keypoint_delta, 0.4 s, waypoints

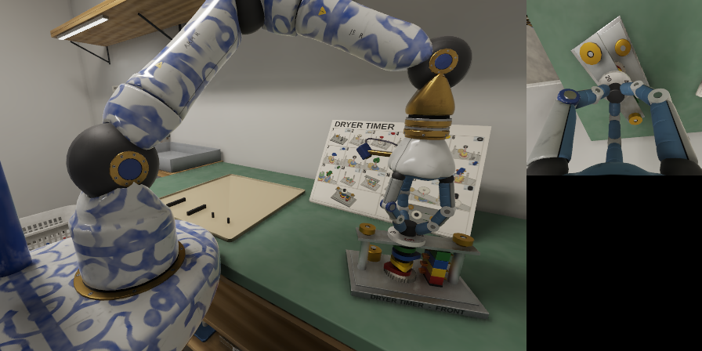R 252 198 376, 1 100 1, 96 -1 28, 19, tips 0 -15 145, 17 9 146, -15 10 145. Base. Camera 320, 0 29 96, 100 0 0

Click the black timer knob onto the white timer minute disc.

R500518500505500501497500499t500526484i465482473m534480472 B500500500
